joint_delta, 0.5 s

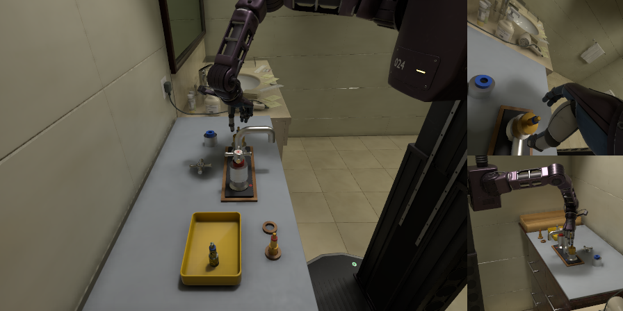R joints 103 29 -148 90 -76 77 -4, 439 -274 959, 0 0 -100, -59 -81 0, 62, tips 12 2 104, 20 77 105, 5 77 105, -8 33 55, -18 33 50. Torso joints 780. Base. Camera 504 477 1321, -5 -84 -54, -100 8 -3

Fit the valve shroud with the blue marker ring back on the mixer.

R550618492698067444234501t500500500i500500500m500501500r500500499l500500500 B500500500
